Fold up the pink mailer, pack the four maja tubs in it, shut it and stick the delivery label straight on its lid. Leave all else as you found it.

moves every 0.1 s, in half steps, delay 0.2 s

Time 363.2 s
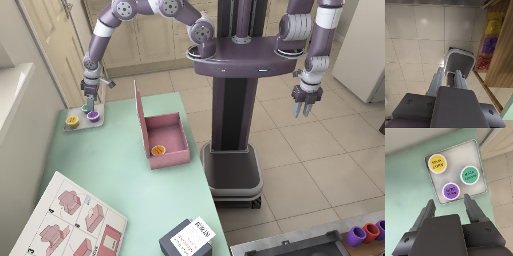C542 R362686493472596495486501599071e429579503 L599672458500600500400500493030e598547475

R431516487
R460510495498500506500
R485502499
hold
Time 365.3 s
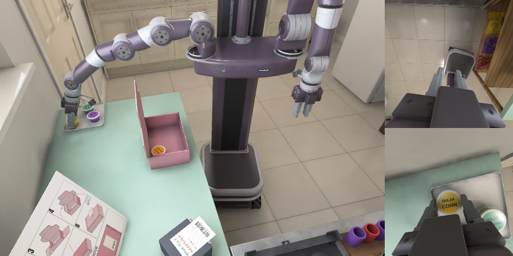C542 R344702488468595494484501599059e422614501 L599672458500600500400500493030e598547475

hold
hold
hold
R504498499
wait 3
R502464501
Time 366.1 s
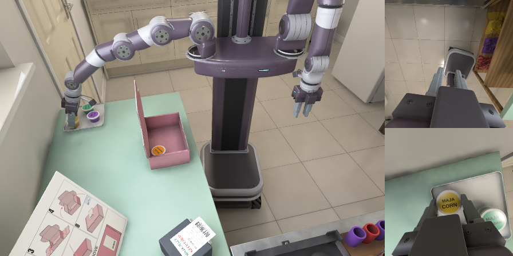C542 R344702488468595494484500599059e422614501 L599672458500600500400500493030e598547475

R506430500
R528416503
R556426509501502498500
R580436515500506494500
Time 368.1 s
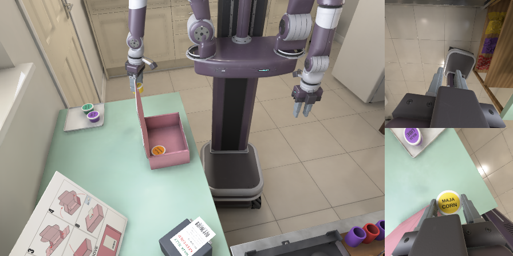C542 R432669510486599499524504597059e463545511 L599672458501600500400501493030e597547475

R584510434499474497500
R560516411498462499500
R538524395497458501500
R521528384495460502500
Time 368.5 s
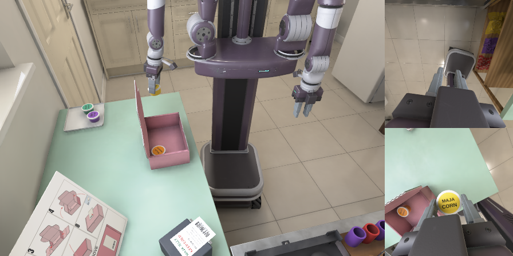C542 R448670500486599496511505599059e472545505 L600672458500600500400500493030e597547475

R507528382491464508500
R498528389489470509500
R493530403487478508500
R489536420489482507500
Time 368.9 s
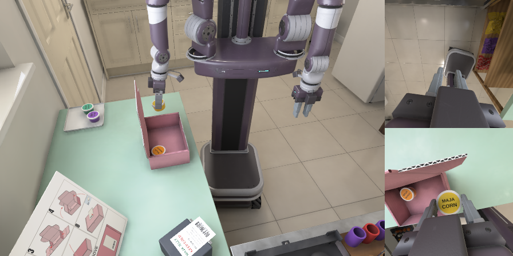C542 R451676477484598490483507598059e470552490 L599672457500600500400500493030e597547475

R491538440492486504500
R495524466495492502500
Re575544577
Re577536584
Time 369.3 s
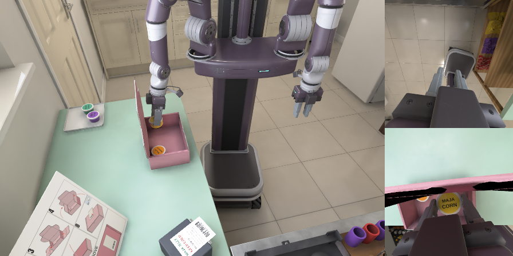C542 R449685462482597482471512595059e468560481 L599672457500600500400500493030e597547475

Re577534584
Re577534584
Re577534584
R498498499
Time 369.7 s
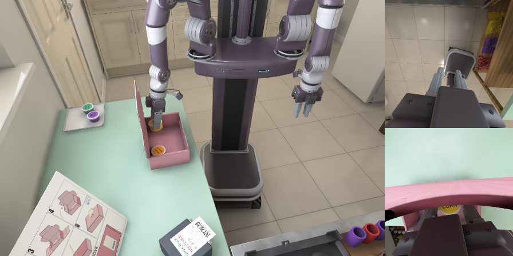C542 R449685462482597482471512595059e468560481 L599672458500600500400500493030e597547475

Re574534580
Re576534581
Re576534581
Re576534581
Re576534581
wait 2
R499524502
R499550502499500497500
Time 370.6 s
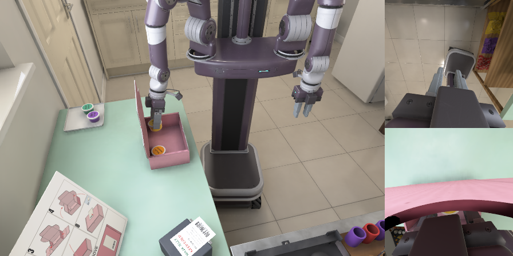C542 R448685461481597482471512595059e468560481 L599672457500600500400500493030e597547475

R499562502
R501562503
R501550503
R502534501499500502512
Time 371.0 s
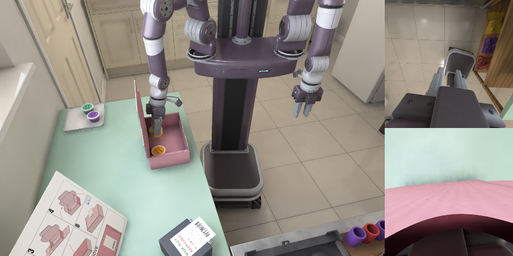C542 R448697461483597482471513595059e463572477 L599672457500600500400500493030e598547475

R501516503
hold
hold
R502498501
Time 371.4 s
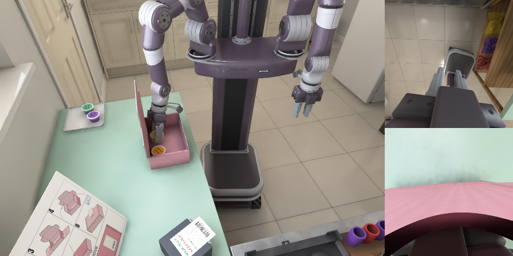C542 R448702462482597481471513595071e462577475 L599672457500600500400500493030e597547475

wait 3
R501464503
R502428505
R511410517503500497500
R519408530509500492500
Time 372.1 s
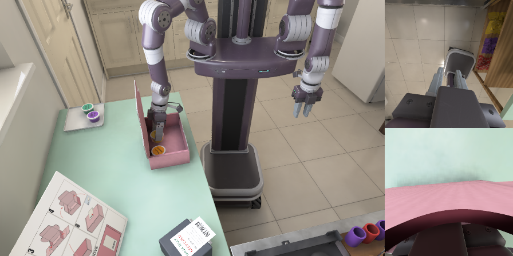C542 R448695462482597481471513595071e464569478 L599672457500600500400501493030e597547475

R527420558515504488500
R528438584518508485500
R518458601516518484500e497452552 Le499500502
R500474610513528487500
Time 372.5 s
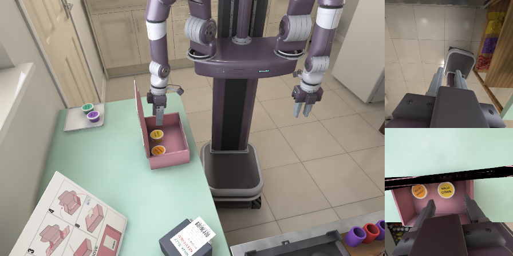C542 R453679470488599488474508596071e471552488 L600672457500600500400500493030e597547475

R479488611507538492500
R461494607503546497500
R442496601503544499500
R426496593503540499500
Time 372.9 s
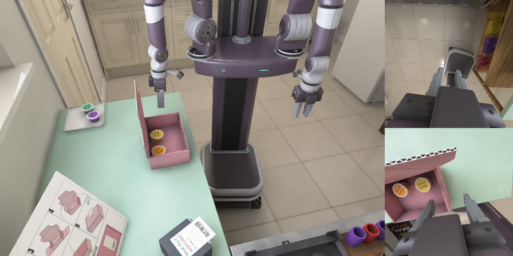C542 R452675492494600496497503600071e464548500 L599672458500600500400500493030e597547475

R413496582502532501500
R409496568502522501500
R426498551
R448498533501504503500
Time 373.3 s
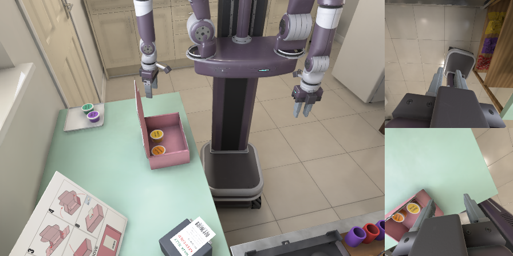C542 R436675510494600499523502597071e455550512 L599672458500600500400500493030e598547475

R459498522
R464500519501502503500
R462502519
R445502519
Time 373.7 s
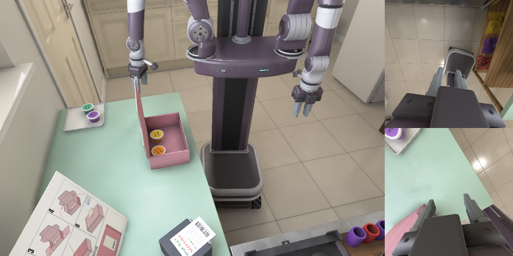C542 R424675517493600500526502596071e452552516 L599672458500600500400500493030e597547475

R416504522501498503500
R398508520503494503500
R389510515503490503500
R390510507501488504500
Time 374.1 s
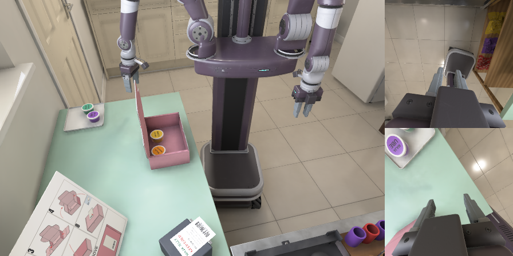C542 R410677521493600500526502597071e444557518 L599672458500600500400500493030e597547475

R391510498501486504500
R391512490502484505500
R394514483502482505500
R397518473501480504500
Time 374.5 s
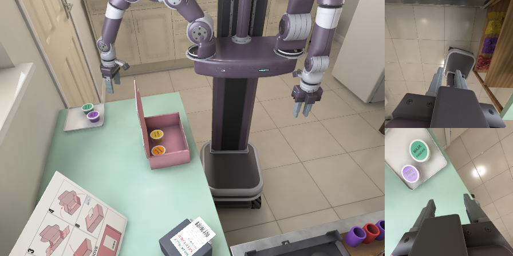C542 R386680522491600500516501599071e433569518 L599672458500600500400500493030e597547475

R402522466501480504500
R416528463501484504500
R435532461501488504500
R462526470
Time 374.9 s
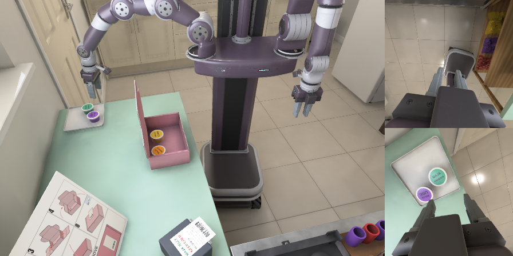C542 R364685517490600500502500600071e424586515 L599672458500600500400500493030e598547475

R484512486
R498498495499498504500
R503496499
hold
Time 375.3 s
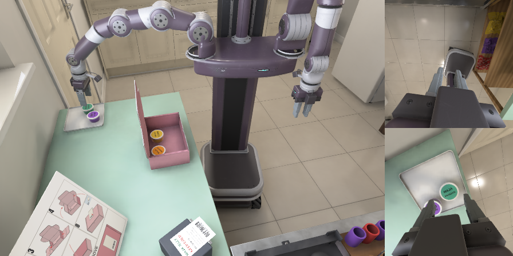C542 R357689512489599500498500600071e422594513 L599672458500600500400500493030e598547475

hold
R499512502
R495530502
R495540502
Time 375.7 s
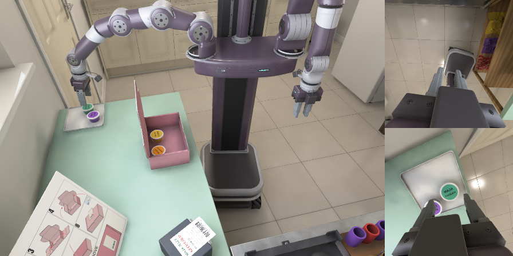C542 R357689512488599500498500600071e422595513 L599672458500600500400500493030e598547475

R496540501
R496538501
R497536501
R499524502
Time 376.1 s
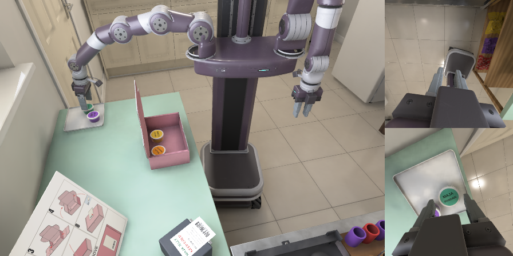C542 R355699512489599500498500600071e421605513 L599672458500600500400500493030e598547475

R500510500
hold
R503496499500500500484
hold
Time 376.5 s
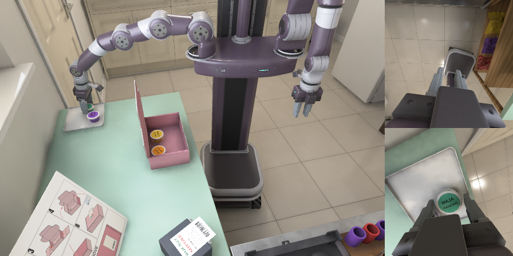C542 R355703512488599500498500600071e421609513 L599672458500600500400500493030e598547475

R502498501
hold
hold
R502498501500500500495
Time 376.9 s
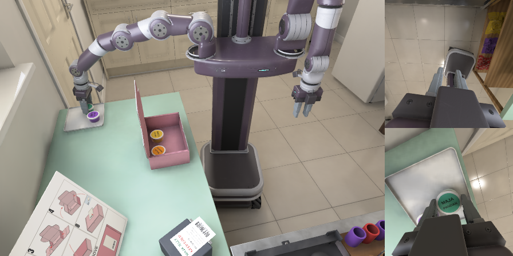C542 R355703512489599499498500600059e421609513 L599672458500600500400500493030e598547475

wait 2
R502464501
R508430503
R537424509500504500500
R571440516500506500500
R595454520499510497500
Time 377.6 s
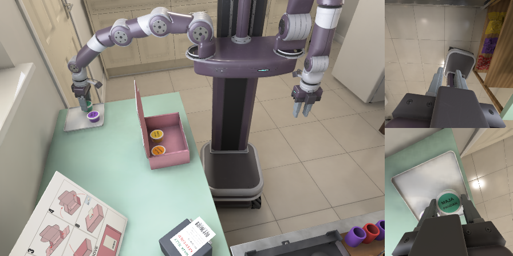C542 R358693513488599500499500600059e422595513 L599672458501600500400501493030e598547475

R607466520499514496500
R614474520499518496500
R614476518498518495500
R614476514498516495500
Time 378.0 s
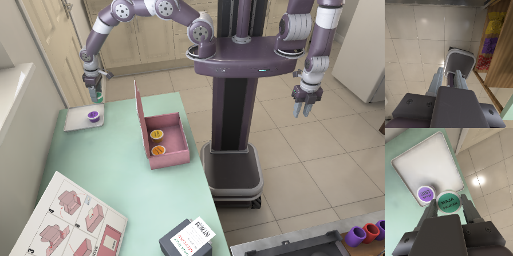C542 R379685517488599500509501600059e431574516 L599672458501600500400501493030e598547475

R615476510499516496500
R615476504499516496500
R615476497499514496500
R613478490498510495500
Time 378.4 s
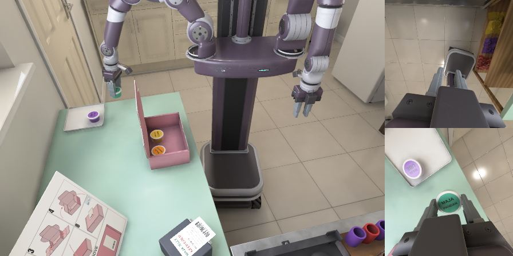C542 R400681519490599500519502598059e442560517 L599672458501600500400501493030e597547475

R612478481498508495500
R608478467499502497500
R604480455499494497500
R599482441499484497500
